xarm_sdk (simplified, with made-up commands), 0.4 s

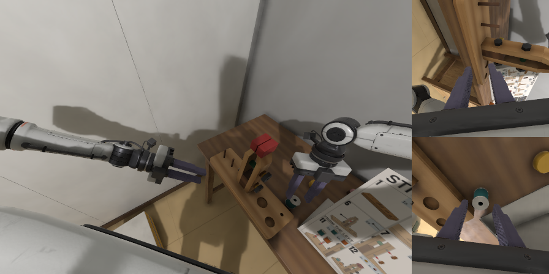R 404 -240 68, -26 -2 -97, 6 -100 0, 50. L 371 103 102, 19 -88 -44, 35 -36 86, 33. Base. Head 15 47. Camera 147 21 560, 66 18 -73, 26 -97 0
right.set_servo_cartesian([403.7, -239.7, 68.1, 180.0, 15.2, 3.4])
right.set_gripper_position(332)
left.set_servo_cartesian([371.3, 102.8, 102.1, 116.9, 14.1, 19.3])
left.set_gripper_position(220)
base.move(0.0, 0.0, 0.0)
head.move(15.1, 47.0)

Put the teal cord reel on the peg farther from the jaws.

right.set_servo_cartesian([402.9, -239.9, 39.6, 179.9, 15.2, 3.4])
left.set_servo_cartesian([371.6, 103.0, 101.7, 116.9, 14.1, 19.3])
head.move(15.0, 47.0)
